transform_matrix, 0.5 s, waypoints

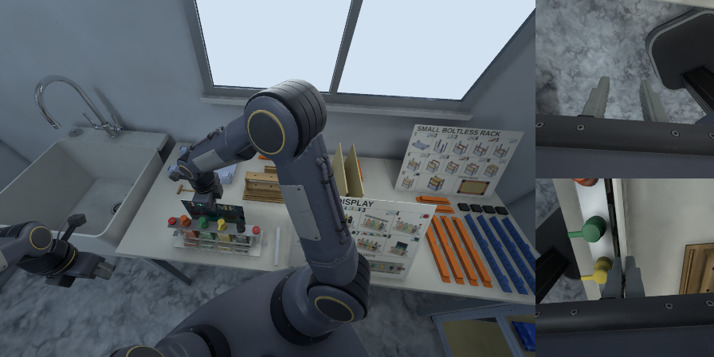R 438 -12 191, 1 1 -100, 85 -52 0, 2. L 350 319 214, 0 0 -100, -50 -86 0, 36. Base. Head -25 52. Camera 41 -30 799, 56 -26 -79, -42 -91 0
right matrix: 0.520 0.854 0.009 0.438 0.854 -0.520 0.008 -0.012 0.011 0.004 -1.000 0.191; gripper: 0.002
left matrix: 0.865 -0.502 0.003 0.350 -0.502 -0.865 -0.003 0.319 0.004 0.001 -1.000 0.214; gripper: 0.036
base: 0.000 0.000 0.000
head: -0.435 0.909

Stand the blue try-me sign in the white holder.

right matrix: 0.520 0.854 0.014 0.438 0.854 -0.521 0.009 -0.012 0.014 0.007 -1.000 0.185; gripper: 0.000
left matrix: 0.869 -0.495 0.001 0.350 -0.495 -0.869 -0.006 0.318 0.004 0.005 -1.000 0.214
base: 0.000 0.000 -0.001
head: -0.433 0.909
